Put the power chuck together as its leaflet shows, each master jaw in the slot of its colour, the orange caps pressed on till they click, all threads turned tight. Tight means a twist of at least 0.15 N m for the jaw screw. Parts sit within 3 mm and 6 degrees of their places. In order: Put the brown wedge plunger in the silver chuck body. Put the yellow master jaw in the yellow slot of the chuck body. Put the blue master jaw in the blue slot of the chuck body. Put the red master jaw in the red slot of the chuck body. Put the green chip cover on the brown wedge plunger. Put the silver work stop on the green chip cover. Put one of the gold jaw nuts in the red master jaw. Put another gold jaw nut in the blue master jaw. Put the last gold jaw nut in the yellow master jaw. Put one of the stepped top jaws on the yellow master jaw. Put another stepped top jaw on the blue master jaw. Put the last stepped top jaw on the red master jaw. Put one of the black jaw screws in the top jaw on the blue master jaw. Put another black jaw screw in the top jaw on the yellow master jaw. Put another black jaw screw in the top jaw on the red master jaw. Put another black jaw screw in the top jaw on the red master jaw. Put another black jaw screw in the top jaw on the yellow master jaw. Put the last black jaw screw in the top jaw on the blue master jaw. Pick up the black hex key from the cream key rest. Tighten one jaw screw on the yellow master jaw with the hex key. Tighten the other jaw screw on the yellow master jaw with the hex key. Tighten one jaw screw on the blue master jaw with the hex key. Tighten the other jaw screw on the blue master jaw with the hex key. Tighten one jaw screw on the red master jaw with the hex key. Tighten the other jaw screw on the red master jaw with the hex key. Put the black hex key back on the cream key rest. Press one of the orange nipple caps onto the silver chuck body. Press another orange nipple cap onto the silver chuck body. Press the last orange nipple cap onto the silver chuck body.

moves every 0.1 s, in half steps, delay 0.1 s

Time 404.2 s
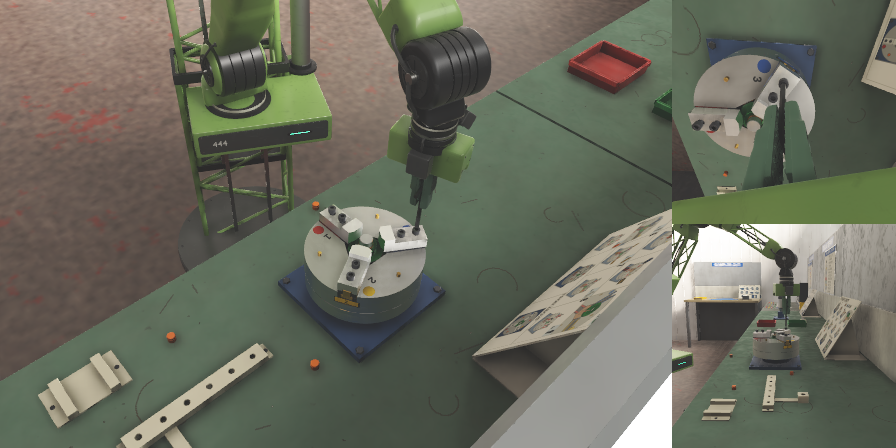C546 R535663416500600500591500458006e482547505

R500512500500488500500
R500514500
R500510500
hold
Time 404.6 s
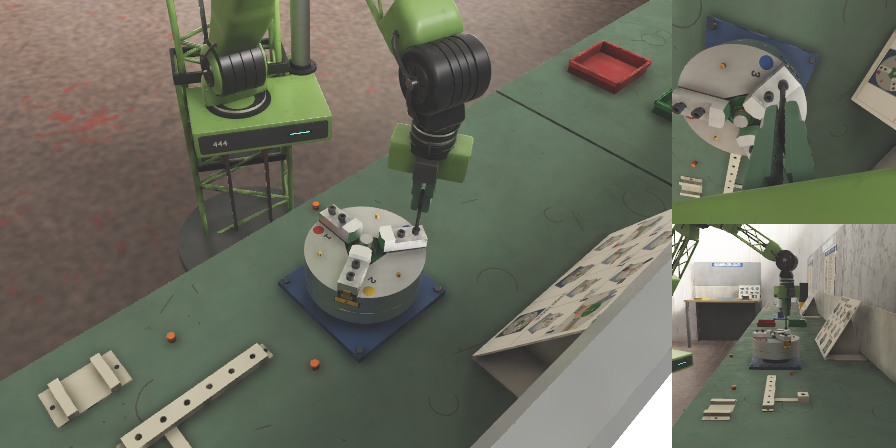C546 R535665416500600500597500474006e483548504

R500502500
hold
hold
R500502502500536500500
R498500502500570500500
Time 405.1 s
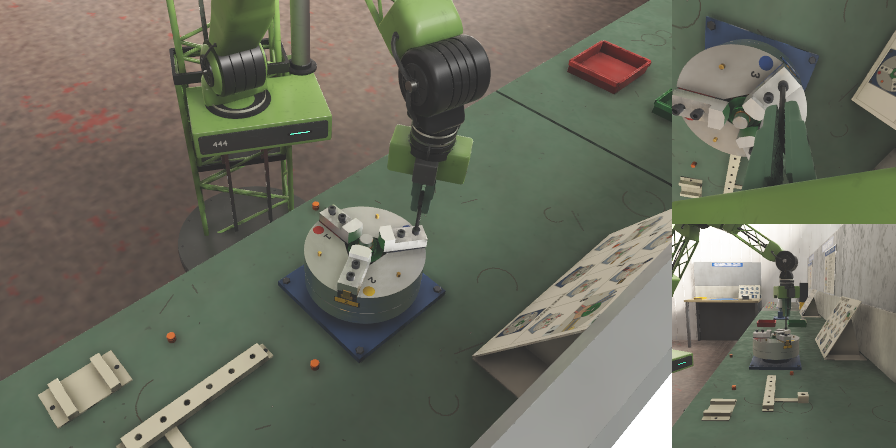C546 R535665416500600500596500471006e483548504

R498500502500582500500
R498500502502582500500
R499500504502582500500
R499500504500580500500
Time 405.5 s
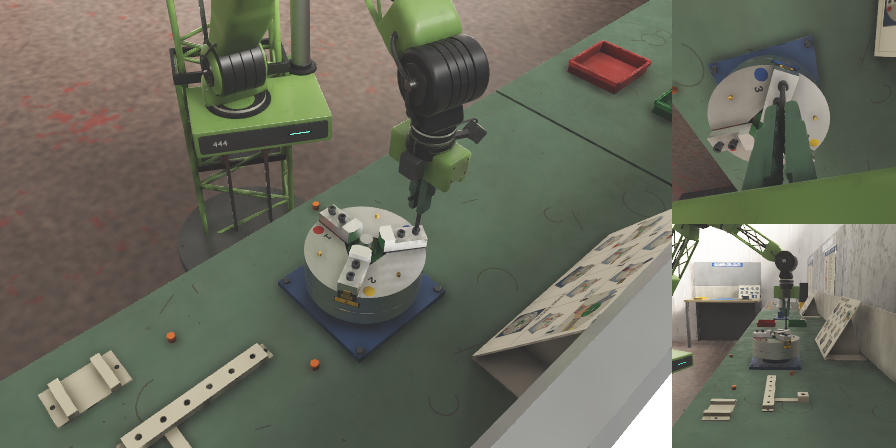C546 R535665417500600500562500422006e483548504

R499500504500580500500
R499500504500580500500
R499500504502582498500
R501500504500582498500
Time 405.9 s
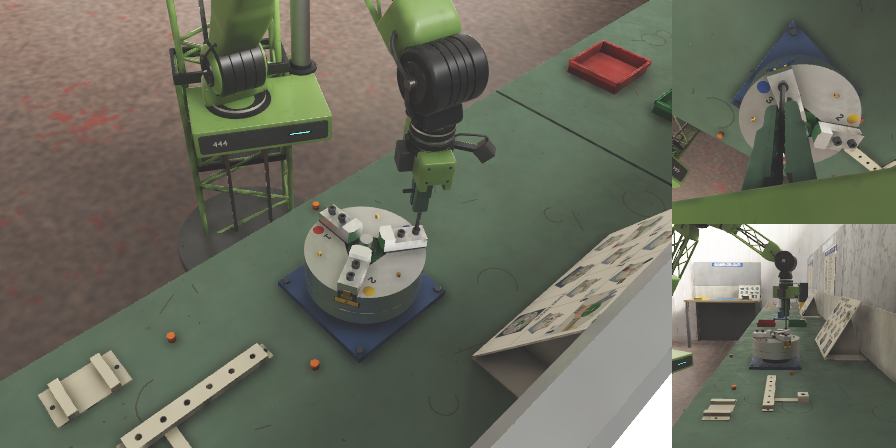C546 R535665417500600500508500400006e482547505

R502500502500580500500
R502500502500580500500
R502500502502580500500
R502500502500580500500
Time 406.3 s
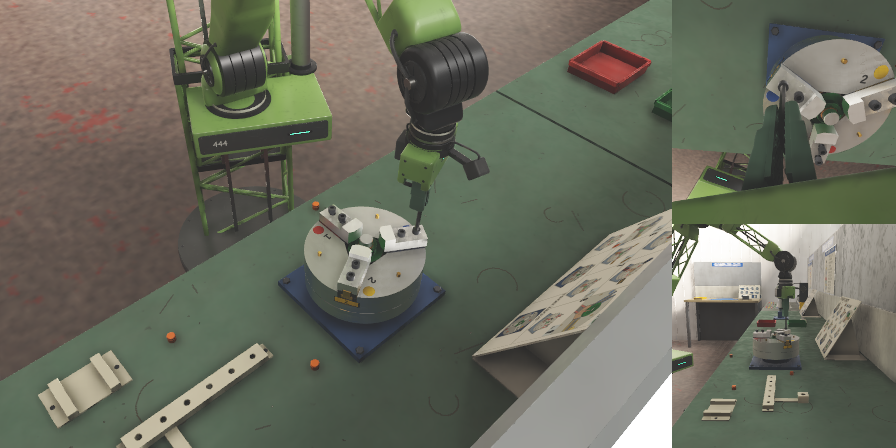C546 R535665418500600500449500414006e482547505

R502500500500580500500
R502500500500582498500
R504500501500582500500
R504500501500580500500
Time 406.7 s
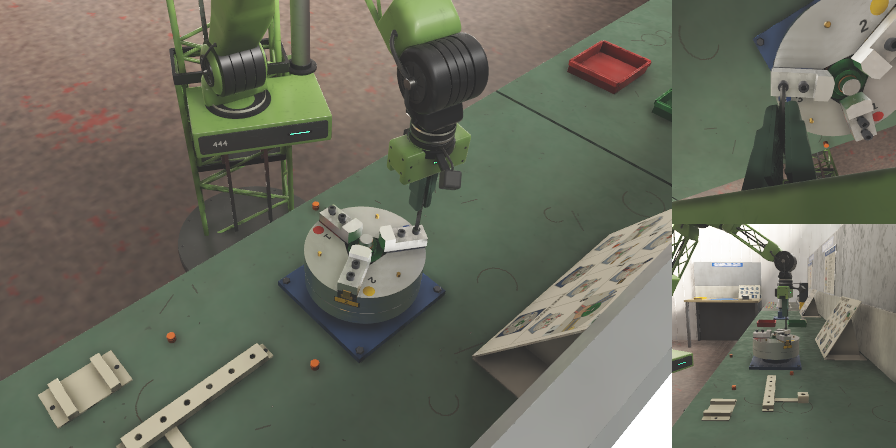C546 R535665418500600501409501458006e482547505

R504500501498580500500
R502500498500580498500
R502500498500580500500
R502500498500582500500
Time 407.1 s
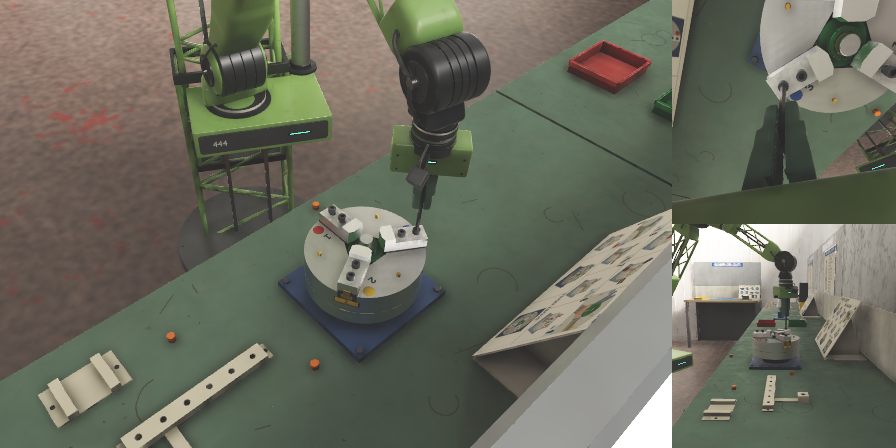C546 R536665418500600501401500516006e483547505

R504500499498582500500
R502500498500580500500
R502500498500580500500
R502500498498580500500
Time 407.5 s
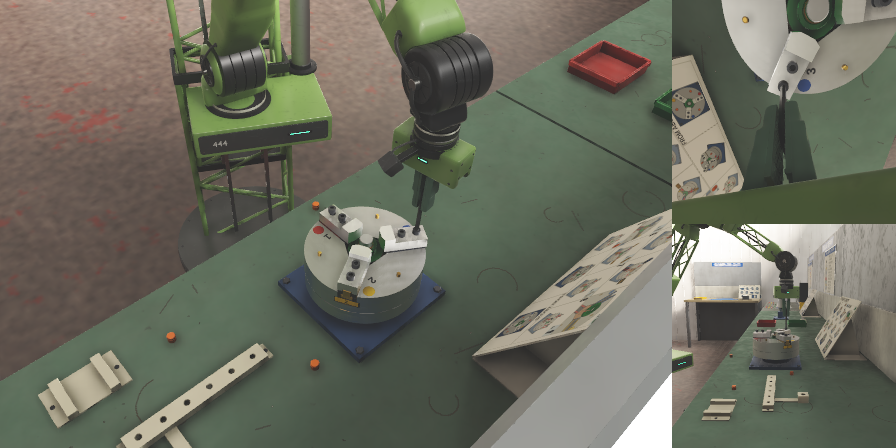C546 R536665418500600500428500569006e483548505

R500500498498580500500
R501500496500582498500
R501500496500582498500
R501500496500580500500
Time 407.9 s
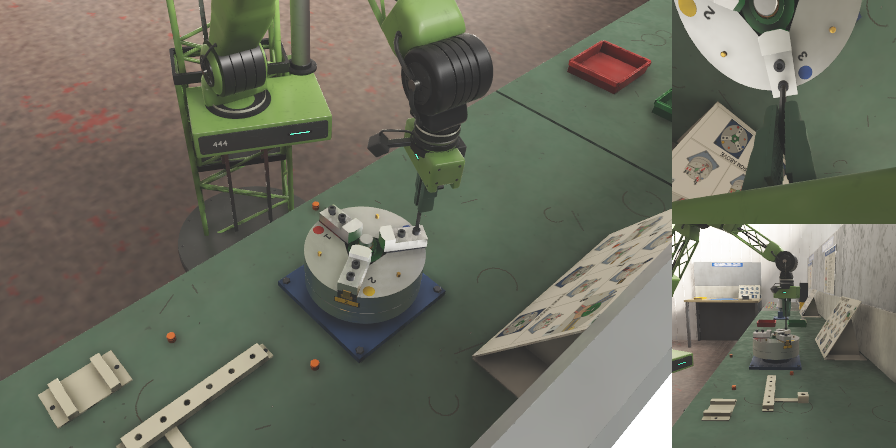C546 R537665417501600500480500598006e483548505

R501500496500580500500
R499500496500580500500
R498500498498582500500
R498500498498582502500
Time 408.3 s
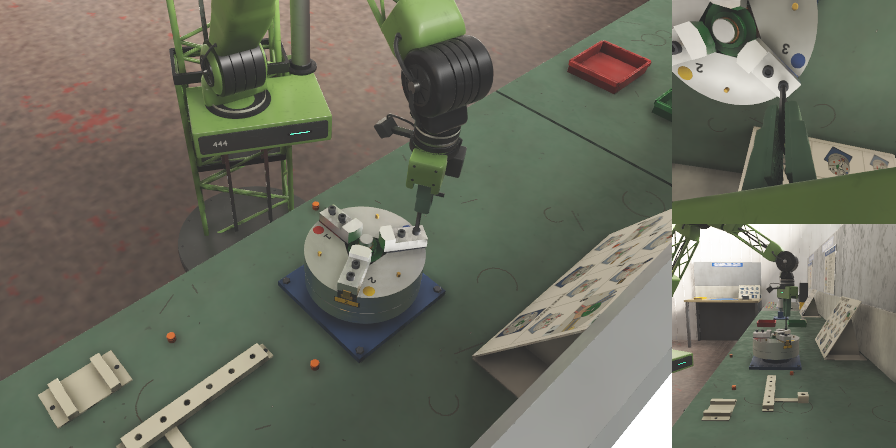C546 R537665417500600500539499592006e483548504

R498500498500576500500
R498498498500542500500
R500492500500506500500
R500488500500492502500
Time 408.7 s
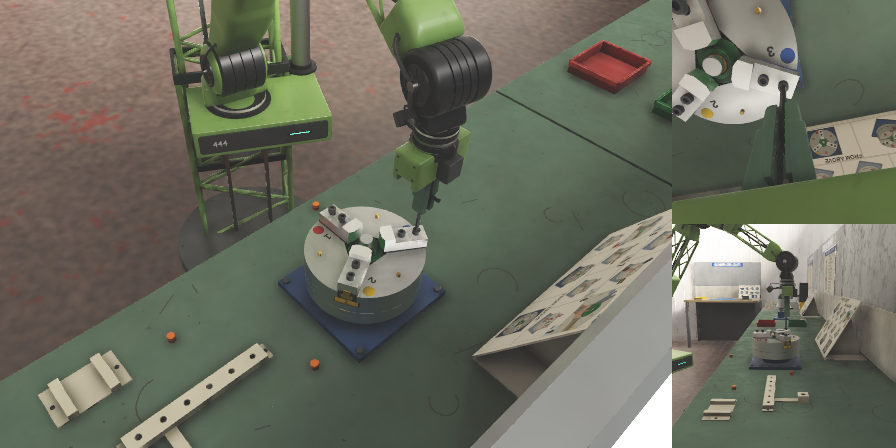C546 R536665417501600500573500569006e483548504

R500486500500490500500
R502492500500466500500
R502496502500436500500
R502500502500420500500
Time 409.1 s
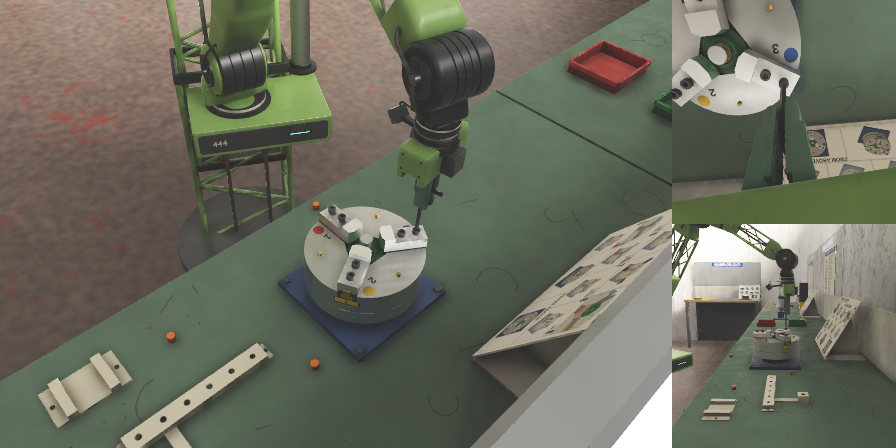C546 R536663417500600500558500581006e483548505

R502500502500418500500
R502500502500420500500
R501500504500420500500
R499500504500420500500
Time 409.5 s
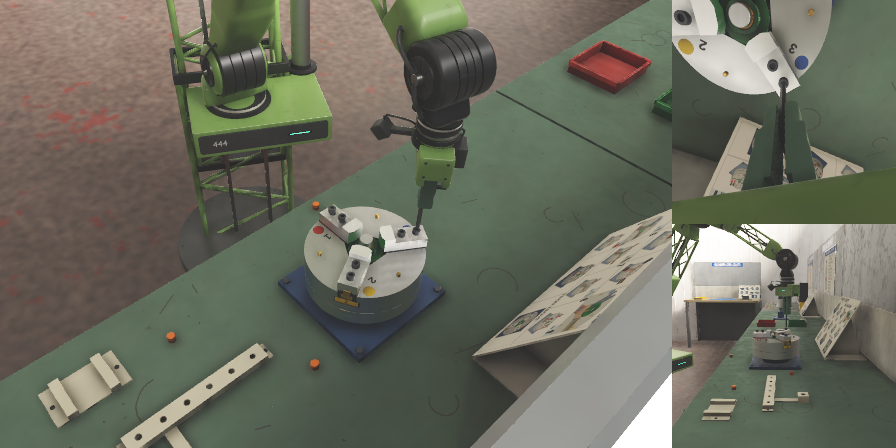C546 R537663417500600500501500600006e483547505

R500500502500418500500
R500500502500418500500
R497498504500420500500
R498500502500420500500
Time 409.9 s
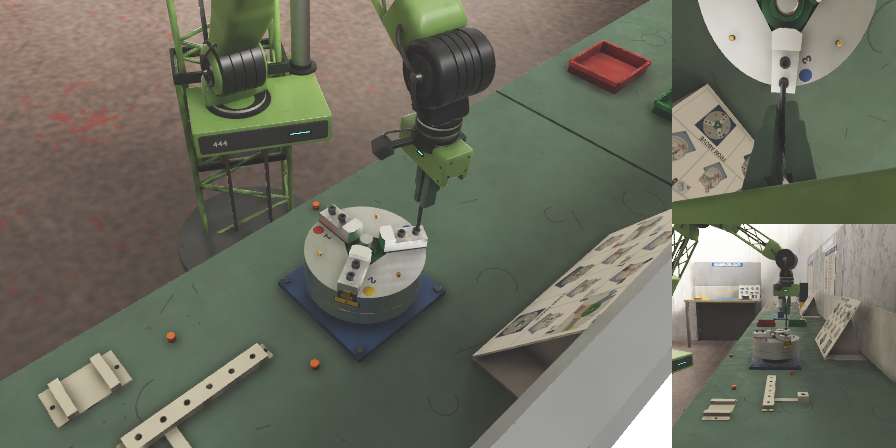C546 R537663418500600500444500583006e483547506

R498500502500418500500
R498500502500418500500
R498500502500418500500
R498500502500418500500
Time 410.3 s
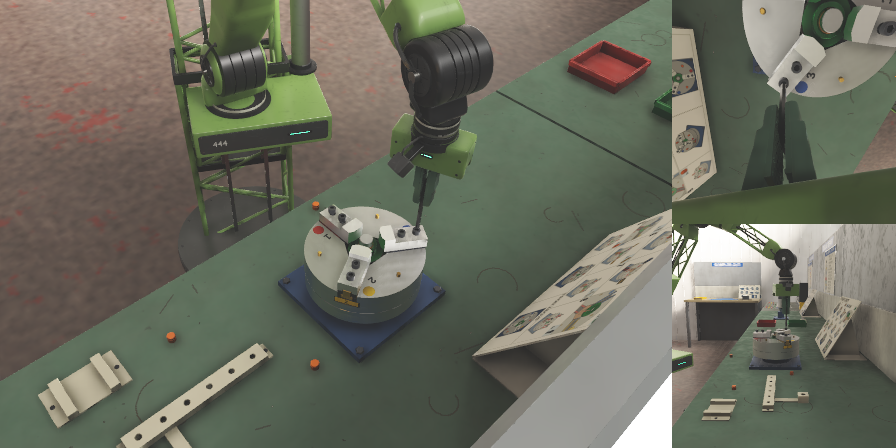C546 R536663418500600500407500536006e482547506

R498500502500420500500
R496498501500420500500
R496500499500418500500
R498500500500418500500
